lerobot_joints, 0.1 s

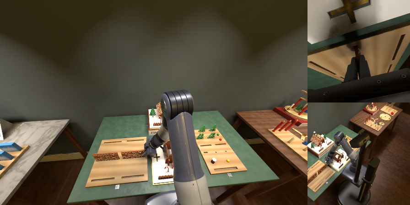R joints -8 47 110 65 37 41, 412 173 59, 1 55 -84, -100 2 0, 7. Torso joints 580. Base. Camera 28 145 782, 81 -9 -59, -11 -99 0
{"j1.pos": -8.2, "j2.pos": 47.0, "j3.pos": 109.6, "j4.pos": 65.3, "j5.pos": 36.6, "j6.pos": 40.9, "grip.pos": 7, "t1.pos": 580.5, "forward.pos": 0.0, "left.pos": 0.0, "turn_left.pos": 0.0}

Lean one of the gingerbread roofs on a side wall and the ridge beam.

{"j1.pos": -8.1, "j2.pos": 45.4, "j3.pos": 109.7, "j4.pos": 63.6, "j5.pos": 37.3, "j6.pos": 42.9, "grip.pos": 0, "t1.pos": 580.6, "forward.pos": 0.0, "left.pos": 0.0, "turn_left.pos": 0.0}
